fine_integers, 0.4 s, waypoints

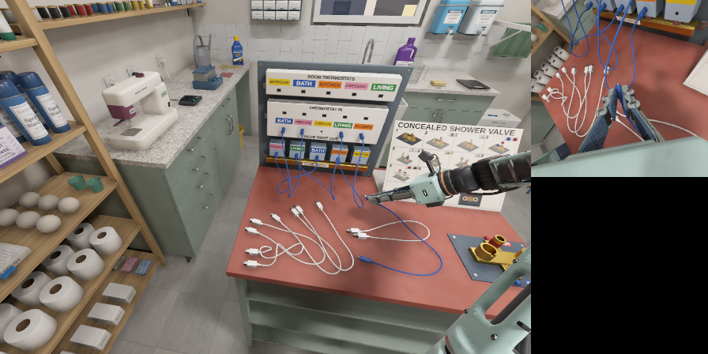R 562 -118 123, 33 61 -72, 77 -61 -17, 13. Base. Camera 4 149 636, 76 13 -64, 17 -99 0
56185,-11828,12343,-23347,-10309,-8134,1266,0,0,0

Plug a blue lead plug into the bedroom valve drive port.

64571,-11983,15043,-25277,-3337,-8864,49,3,2,0
